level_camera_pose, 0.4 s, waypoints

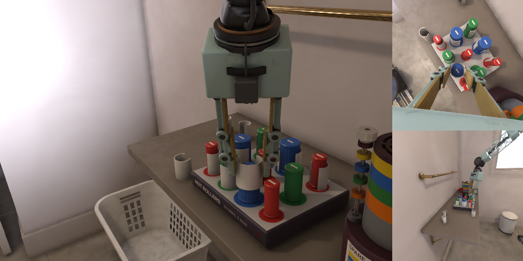R 74 317 558, 4 97 26, 99 0 -16, 47. Camera 439, -3 41 91, 100 7 0
R519579389504597526599500484047

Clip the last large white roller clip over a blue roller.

R518590389504597525599500484036
